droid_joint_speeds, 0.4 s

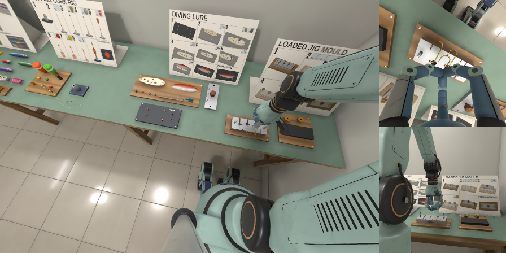R joints 5 4 130 1 35 -94, 321 -34 86, -1 -1 -100, 2 100 -1, 0, tips 0 -8 133, 7 4 133, -7 4 133. Torso joints 160. Base. Camera 36 222 624, 35 8 -93, 21 -98 0

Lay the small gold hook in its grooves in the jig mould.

[-0.38, 0.02, 0.06, -0.14, -0.08, 0.45, 1.00, 0.000, 0.000, 0.000, 0.000, 0.000, 0.000, 0.000, 0.000, 0.000, 0.000, 0.000, 0.000, 0.000]
